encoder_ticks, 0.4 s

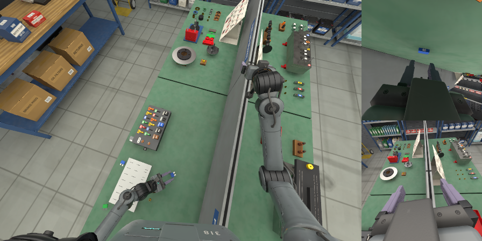R joints 25 21 -11 105 0 -70 21, 684 -314 511, 85 -19 -49, -16 -98 9, 94. L joints -36 17 -16 89 -32 0 159, 175 71 53, 40 -70 -59, 87 50 0, 37. Torso joints 716. Base. Camera 216 3 973, 36 2 -93, 6 -100 0
2334,2282,1926,3240,2047,1254,2282,94,1640,2240,1867,3059,1683,2044,3860,37,716,0,0,2048

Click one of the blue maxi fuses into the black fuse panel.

2334,2282,1926,3240,2047,1254,2282,94,1653,2235,1862,3032,1685,2054,3851,37,716,0,0,2048
